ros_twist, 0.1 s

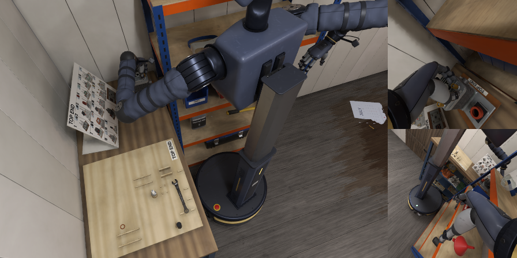R 18 -467 242, 0 0 -100, 13 99 0, 96, tips 15 -12 123, 21 106 124, 4 106 125, -13 107 122, -28 104 102. L 571 227 187, 0 0 -100, -79 62 0, 28, tips 15 -25 125, 23 -69 126, 6 -68 125, -10 -40 66, -22 -39 60. Base. Camera -420 559 1135, 47 -30 -83, -58 -81 -4

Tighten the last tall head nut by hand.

right_twist: {linear: {x: 0.000, y: 0.000, z: 0.000}, angular: {x: 0.00, y: 0.00, z: 0.00}}
right_gripper: {position: 0.096}
right_thumb: {thumb_x: 0.000, thumb_y: 0.000, thumb_z: 0.000}
right_index: {index_x: 0.000, index_y: 0.000, index_z: 0.000}
right_middle: {middle_x: 0.000, middle_y: 0.000, middle_z: 0.000}
right_ring: {ring_x: 0.000, ring_y: 0.000, ring_z: 0.000}
right_little: {little_x: 0.000, little_y: 0.000, little_z: 0.000}
left_twist: {linear: {x: 0.000, y: 0.000, z: 0.000}, angular: {x: 0.00, y: 0.00, z: 0.00}}
left_gripper: {position: 0.018}
left_thumb: {thumb_x: -0.001, thumb_y: -0.031, thumb_z: 0.000}
left_index: {index_x: 0.000, index_y: 0.026, index_z: 0.000}
left_middle: {middle_x: 0.000, middle_y: 0.026, middle_z: 0.000}
left_ring: {ring_x: 0.000, ring_y: 0.000, ring_z: 0.000}
left_little: {little_x: 0.000, little_y: 0.000, little_z: 0.000}
cmd_vel: {linear: {x: 0.000, y: 0.000}, angular: {z: 0.00}}
